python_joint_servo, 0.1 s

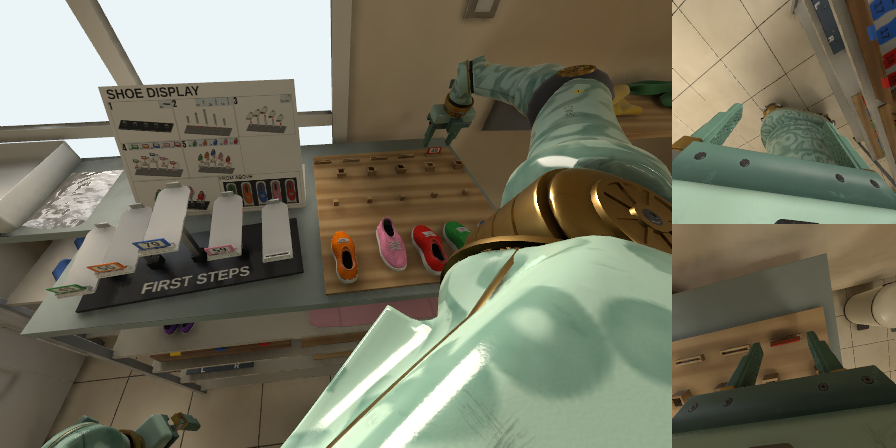R joints 114 87 -122 47 -97 72 -18, 361 -800 879, 19 -19 -96, -69 -73 0, 62. L joints 7 -3 -11 106 42 -129 56, 376 166 660, 0 0 -100, 0 -100 0, 110. Torso joints 268. Base. Head -50 49. Camera 146 -59 1299, 42 -50 -76, -76 -65 0
right.servo_j([1.983, 1.518, -2.135, 0.824, -1.687, 1.249, -0.313])
right.gripper.move(0.062)
left.servo_j([0.119, -0.055, -0.195, 1.847, 0.740, -2.250, 0.984])
left.gripper.move(0.110)
torso.move(0.268)
base.move(0.000, 0.000, 0.000)
head.move(-0.866, 0.857)

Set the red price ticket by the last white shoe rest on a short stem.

right.servo_j([1.908, 1.497, -2.158, 0.804, -1.579, 1.171, -0.307])
